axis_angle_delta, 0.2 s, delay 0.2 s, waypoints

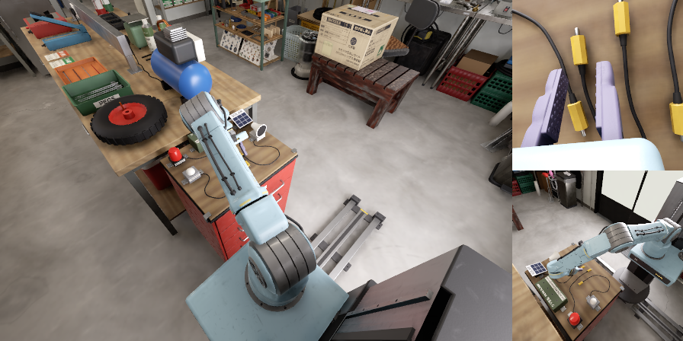R 508 -245 790, -70 4 -71, 6 100 0, 27. Camera -5 133 1495, 45 -42 -79, -68 -73 0

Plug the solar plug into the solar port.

position: -2.3 -0.9 -2.3; rotation: 0.02 -0.03 -1.00 1.8; gripper: 2.4
